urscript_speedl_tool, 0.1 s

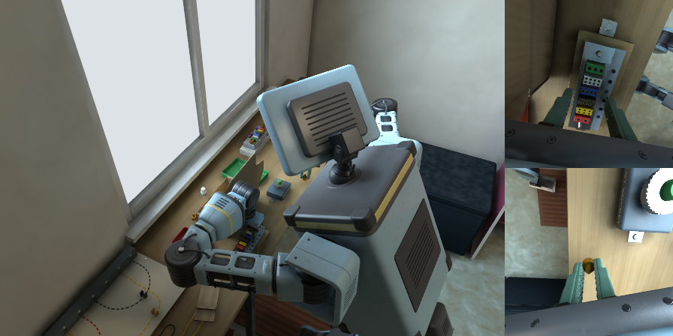R 210 1117 1190, -1 100 0, -98 -1 21, 17. L -30 1100 862, 0 100 -1, 88 -1 -47, 48. Base. Camera 1941, -1 67 74, 100 1 0

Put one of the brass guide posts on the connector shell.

speedl(in_tool([0.121, 0.060, -0.154, -0.01, 0.00, -0.16]), a=5) # right
rq_move(255) # right
speedl(in_tool([-0.029, 0.031, -0.131, 0.00, 0.01, -0.13]), a=5) # left
rq_move(143) # left
set_base([0.000, 0.000, 0.00])
